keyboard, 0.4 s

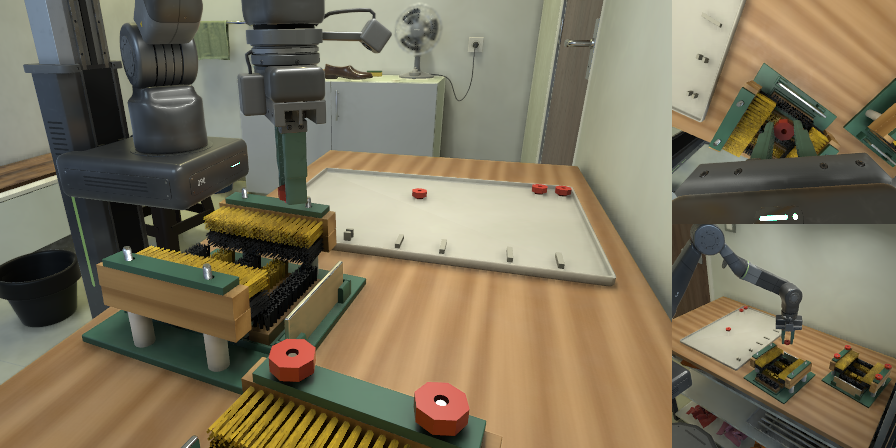R -47 147 460, 0 100 0, 29 0 -96, 27. Base. Camera 301, 0 38 92, 100 1 0

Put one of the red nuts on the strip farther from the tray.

> a48 f1 s76 q14 x11
